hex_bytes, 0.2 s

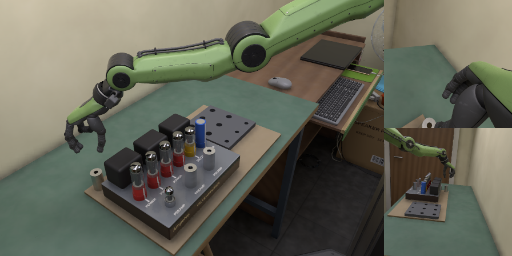R -266 503 631, -1 99 -10, -99 0 10, 40, tips 15 19 125, 24 75 126, 6 74 125, -10 40 66. Base. Camera 653, -1 58 81, 100 1 0

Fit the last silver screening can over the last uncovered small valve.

7E57FF8EA80080080094A800800800800800800800800800800800800800800800
